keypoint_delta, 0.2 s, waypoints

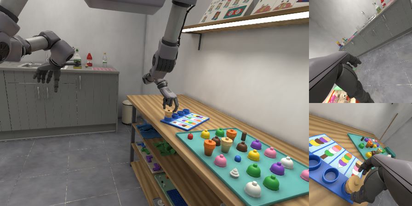R 122 341 1122, 0 100 1, 78 0 -63, 60, tips 14 8 125, 24 83 126, 5 83 125, -11 40 62, -27 38 55. L -499 203 913, -23 97 5, 75 21 -63, 96, tips 15 12 123, 26 -105 124, 5 -106 125, -16 -106 122, -40 -102 103. Base. Camera 1211, 2 27 96, 100 -8 0

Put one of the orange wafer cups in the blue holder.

R514479464486500511516499487t501489500i501512500m500512500r500500503l500499503 L500500500 B500500500
